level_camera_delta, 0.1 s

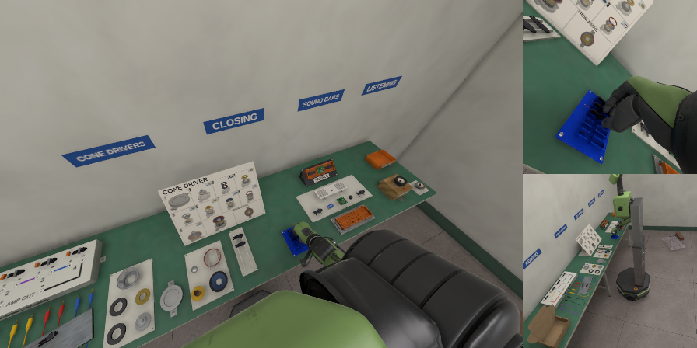R 176 813 295, 7 98 16, -43 -12 90, 10, tips 15 33 125, 24 59 125, 7 59 125, -10 42 59. Base. Camera 857, 0 77 64, 100 0 0

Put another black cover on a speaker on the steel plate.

R500480491494502495514t500493500i500507500m500507500r500499505 B500500500
